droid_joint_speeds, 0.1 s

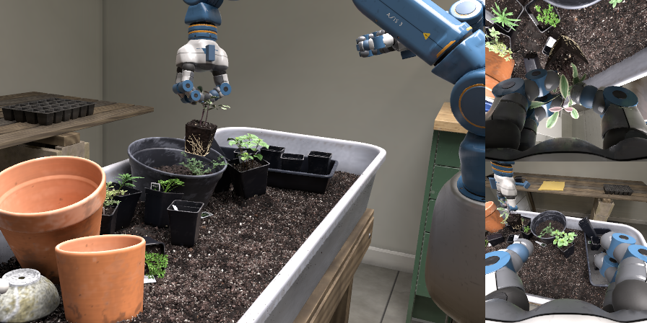R joints 11 31 51 126 9 -21 43, 448 146 406, 55 77 -31, 81 -59 -4, 78, tips 0 -51 116, 15 49 117, -15 49 117. L joints 23 38 -19 57 -16 85 61, 430 544 287, -26 4 -97, 7 -100 -6, 9, tips 0 16 107, 17 -16 110, -15 -15 109. Torso joints 222. Camera -673 929 455, 89 -39 -25, -39 -92 6

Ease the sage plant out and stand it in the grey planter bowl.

[0.00, -0.01, 0.00, 0.01, 0.00, 0.00, 0.00, 0.32, 0.000, 0.000, 0.000, 0.000, 0.000, 0.000, 0.000, 0.000, 0.000, -0.08, 0.07, 0.08, -0.06, -0.24, -0.11, -0.58, 1.00, 0.000, 0.000, 0.000, 0.000, 0.000, 0.000, 0.000, 0.000, 0.000, 0.000]
